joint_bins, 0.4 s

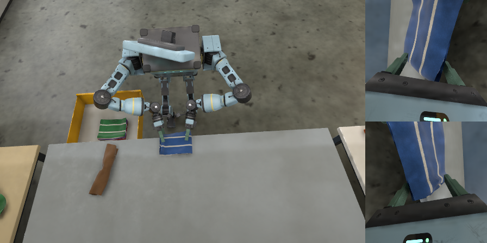R joints 128 34 -119 128 12 -71 24, 544 -88 798, 82 22 -52, 54 0 84, 88. L joints 125 30 -115 126 13 -73 22, 543 59 799, 82 -24 -52, -54 1 -84, 88. Torso joints 296. Base. Camera 1032 73 2000, -45 -3 -89, 4 100 -5

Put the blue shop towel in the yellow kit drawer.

131 128 130 129 134 128 125 174 130 129 130 129 132 128 126 173 128 128 128 128
